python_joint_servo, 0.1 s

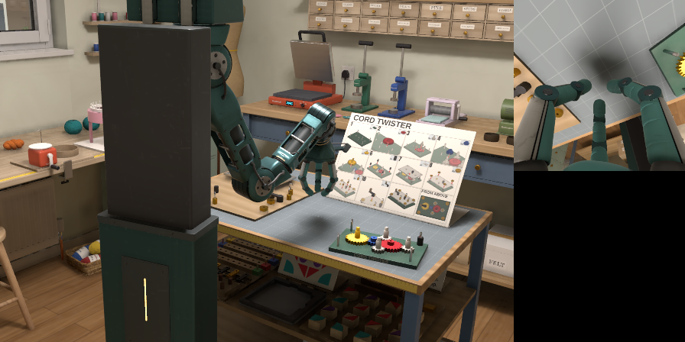R joints 30 20 111 28 -100 145, 468 -169 99, 0 -1 -100, -96 -29 0, 26, tips 0 -22 153, 18 11 152, -19 11 152. Torso joints 720. Base. Camera -1104 -643 651, 88 37 -29, 40 -92 2
arm.servo_j([0.529, 0.349, 1.935, 0.491, -1.739, 2.539])
arm.gripper.move(0.026)
arm.move_thumb(0.000, -0.022, 0.153)
arm.move_index(0.018, 0.011, 0.152)
arm.move_middle(-0.019, 0.011, 0.152)
torso.move(0.720)
base.move(0.000, 0.000, 0.000)

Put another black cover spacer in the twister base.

arm.servo_j([0.413, 0.336, 1.959, 0.502, -1.753, 2.547])
arm.gripper.move(0.027)
arm.move_thumb(0.000, -0.021, 0.152)
arm.move_index(0.018, 0.010, 0.152)
